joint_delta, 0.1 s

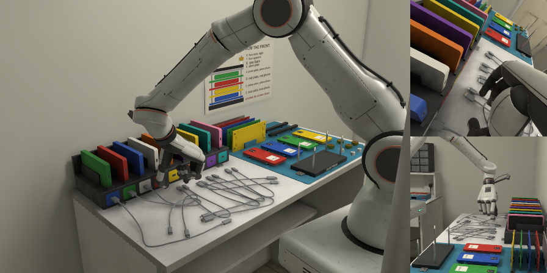R joints -30 36 96 -56 71 119, 624 186 40, 14 12 -98, 11 -99 -10, 35, tips 22 28 162, 22 105 164, 9 62 105, -14 57 94, -30 56 84. Torso joints 518. Base. Camera -317 684 572, 79 -51 -34, -55 -84 -2

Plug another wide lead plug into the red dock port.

R497538457512548534500t500500500i500501500m500500500r500500500l500500500
